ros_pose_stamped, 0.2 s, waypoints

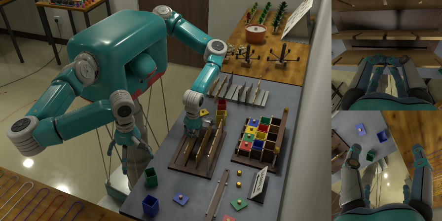R 328 -383 289, -1 -1 -100, -91 -41 1, 126, tips 0 -73 123, 72 0 123, 0 72 123, -72 0 123. L 368 -11 92, -4 7 -100, 82 -57 -7, 3, tips 0 8 121, 9 0 122, 0 -9 122, -9 0 122. Base. Camera 848 -900 1045, -45 64 -62, 84 54 -5
right_pose: {position: {x: 0.3282, y: -0.3833, z: 0.2893}, orientation: {x: 0.841, y: -0.541, z: -0.001, w: 0.007}}
right_gripper: {position: 0.1261}
right_thumb: {thumb_x: 0.0000, thumb_y: -0.0726, thumb_z: 0.1232}
right_index: {index_x: 0.0724, index_y: 0.0000, index_z: 0.1232}
right_middle: {middle_x: 0.0000, middle_y: 0.0725, middle_z: 0.1232}
right_ring: {ring_x: -0.0724, ring_y: 0.0000, ring_z: 0.1233}
left_pose: {position: {x: 0.3685, y: -0.0105, z: 0.0921}, orientation: {x: -0.885, y: -0.464, z: 0.001, w: 0.040}}
left_gripper: {position: 0.0034}
left_thumb: {thumb_x: 0.0000, thumb_y: 0.0078, thumb_z: 0.1210}
left_index: {index_x: 0.0088, index_y: 0.0000, index_z: 0.1219}
left_middle: {middle_x: 0.0000, middle_y: -0.0089, middle_z: 0.1222}
left_ring: {ring_x: -0.0088, ring_y: 0.0000, ring_z: 0.1215}
base: {forward: 0.0000, left: 0.0000, turn_left: 0.000}

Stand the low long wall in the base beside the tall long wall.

right_pose: {position: {x: 0.3277, y: -0.3835, z: 0.2895}, orientation: {x: 0.841, y: -0.540, z: -0.003, w: 0.007}}
right_thumb: {thumb_x: 0.0000, thumb_y: -0.0725, thumb_z: 0.1232}
right_index: {index_x: 0.0723, index_y: 0.0000, index_z: 0.1233}
right_middle: {middle_x: 0.0000, middle_y: 0.0723, middle_z: 0.1233}
right_ring: {ring_x: -0.0723, ring_y: 0.0000, ring_z: 0.1233}
left_pose: {position: {x: 0.3685, y: -0.0105, z: 0.0861}, orientation: {x: -0.885, y: -0.463, z: 0.001, w: 0.037}}
left_gripper: {position: 0.0000}
left_thumb: {thumb_x: 0.0000, thumb_y: -0.0152, thumb_z: 0.1029}
left_index: {index_x: -0.0271, index_y: 0.0000, index_z: 0.0859}
left_middle: {middle_x: 0.0000, middle_y: 0.0281, middle_z: 0.0822}
left_ring: {ring_x: 0.0260, ring_y: 0.0000, ring_z: 0.0867}
base: {forward: -0.0011, left: 0.0000, turn_left: 0.000}
